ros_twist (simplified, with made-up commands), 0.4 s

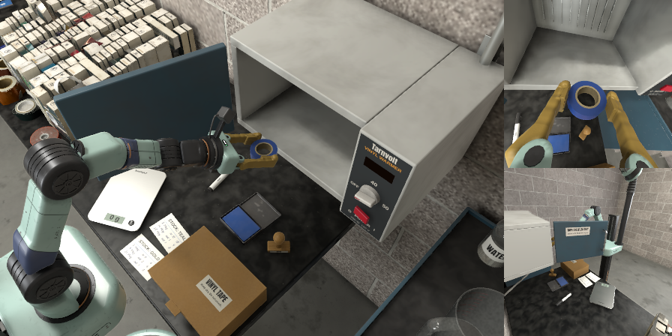R 535 -59 1101, 86 -24 -46, -27 -96 1, 57. Camera 143 -479 1795, 39 46 -80, 73 -69 -3

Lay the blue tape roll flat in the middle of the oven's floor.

twist: {linear: {x: 0.163, y: -0.014, z: -0.017}, angular: {x: -0.01, y: 0.03, z: 0.05}}
gripper: {position: 0.050}
